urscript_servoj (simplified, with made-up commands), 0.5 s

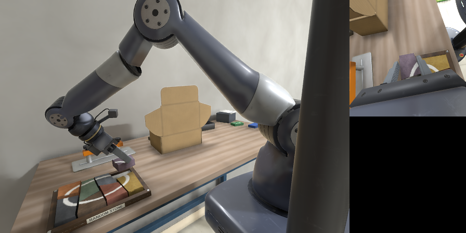R joints -57 54 65 -26 90 141, 393 334 83, 13 -61 -78, -98 -22 0, 48. Torso joints 519. Base. Camera -143 374 322, 89 -40 -21, -41 -91 -5
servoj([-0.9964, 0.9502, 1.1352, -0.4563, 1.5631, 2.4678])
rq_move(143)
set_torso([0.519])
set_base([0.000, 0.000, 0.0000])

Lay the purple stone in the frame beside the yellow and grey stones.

servoj([-1.0107, 0.9974, 1.0810, -0.4503, 1.5706, 2.4755])
rq_move(166)
